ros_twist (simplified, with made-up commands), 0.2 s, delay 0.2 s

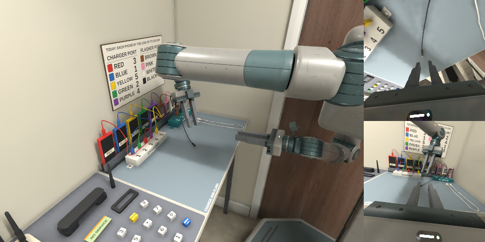R 371 134 113, 96 28 -10, 28 -96 1, 26. L 588 192 110, -41 8 -91, -20 -98 0, 27. Base. Camera 7 814 569, 64 -61 -46, -69 -72 -1

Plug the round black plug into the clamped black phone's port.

right_twist: {linear: {x: 0.000, y: 0.000, z: 0.000}, angular: {x: 0.00, y: 0.00, z: 0.00}}
right_gripper: {position: 0.026}
left_twist: {linear: {x: 0.001, y: 0.002, z: -0.018}, angular: {x: -0.01, y: 0.00, z: -0.03}}
left_gripper: {position: 0.027}
cmd_vel: {linear: {x: 0.000, y: 0.000}, angular: {z: 0.00}}
